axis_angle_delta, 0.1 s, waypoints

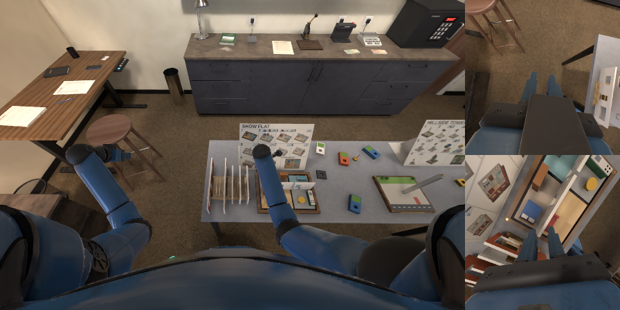R 500 -182 161, 0 -27 -96, -74 -65 19, 24. L 535 500 302, 54 0 -84, -1 -100 0, 24. Base. Head 0 56. Camera 101 0 951, 56 0 -83, 0 -100 0

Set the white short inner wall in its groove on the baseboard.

right position: -0.1 0.9 0.1; rotation: 0.34 0.23 0.91 5.3
left position: 0.0 0.0 -0.1; rotation: -0.50 0.03 0.87 0.5
base: 0.0 0.0 0.0
head: 0.3 0.1
